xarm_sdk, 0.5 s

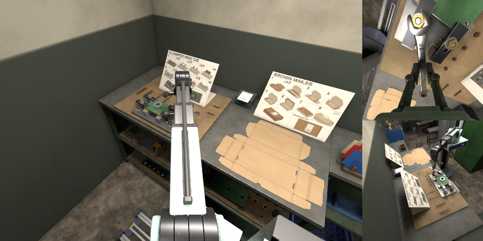R 428 -532 122, 0 0 -100, 53 -85 0, 17. Base. Camera 1 102 792, 41 -59 -70, -83 -56 0
arm.set_servo_cartesian([427.8, -531.6, 122.0, 179.8, -0.1, 32.2])
arm.set_gripper_position(148)
base.move(0.0, 0.0, 0.0)

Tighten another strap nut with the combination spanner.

arm.set_servo_cartesian([414.5, -494.5, 122.0, 179.7, -0.2, 8.5])
arm.set_gripper_position(75)
base.move(0.2, 0.0, 0.0)
